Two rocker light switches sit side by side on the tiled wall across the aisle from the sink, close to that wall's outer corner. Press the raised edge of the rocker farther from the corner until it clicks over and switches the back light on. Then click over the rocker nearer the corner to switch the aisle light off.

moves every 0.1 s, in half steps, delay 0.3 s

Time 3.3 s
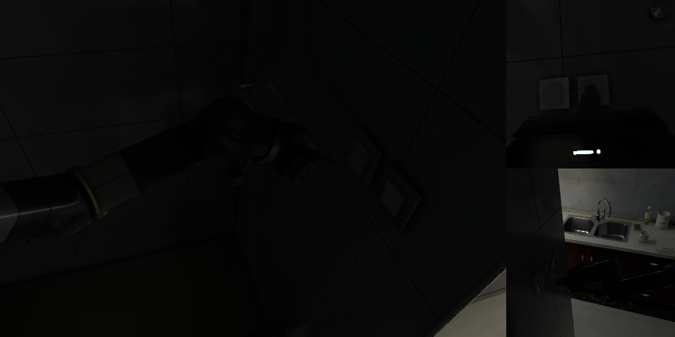C543 R541605368582550527469500595000e423568294

R539526514
R539522514
R536514512
R529508510
R522502507
R515500503
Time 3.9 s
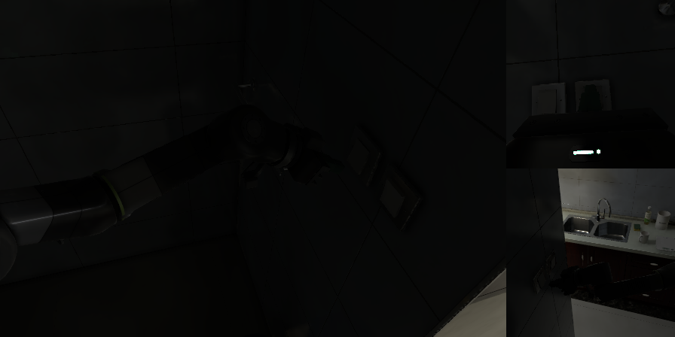C543 R549610371582551527469500595000e429574298

R512496501
R512496501
hold
hold
R492500494
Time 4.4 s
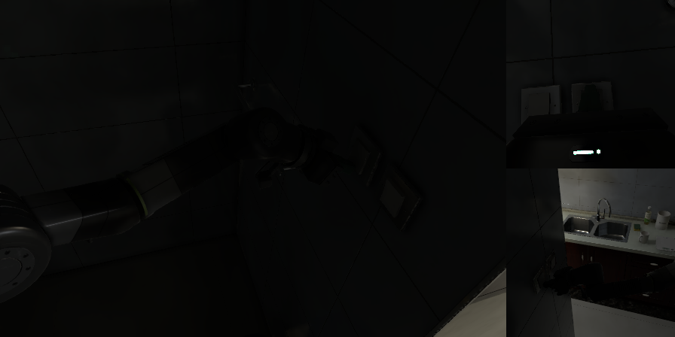C543 R554612373582551527469500595000e434580301

R479500488
R468494472
R469484453
R484478437
R501474426
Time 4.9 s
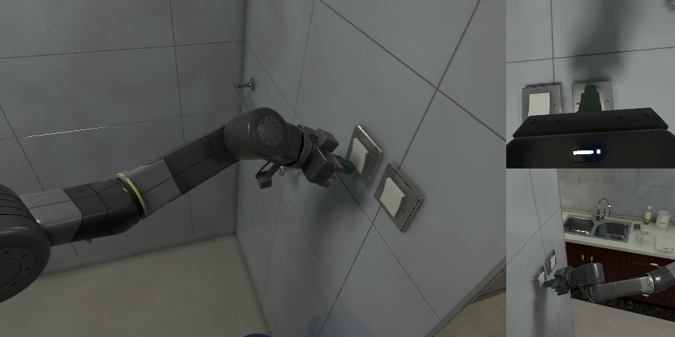C543 R554612372582550527469500595000e433578301

R517474425
R524472427
R531476439
R534480453
R533486472
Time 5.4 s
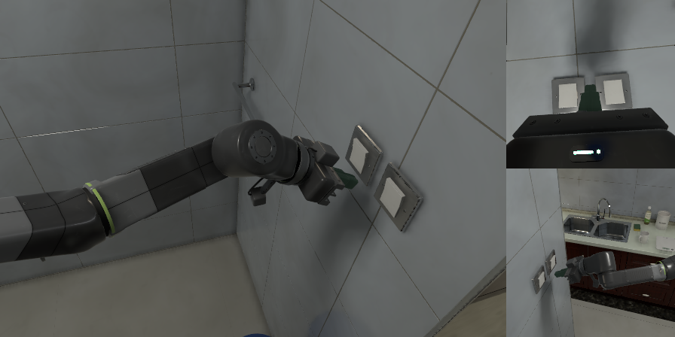C543 R552606356582550527469500595000e428568289

R529490488
R523496498
R516498501
R511498502
R511498502
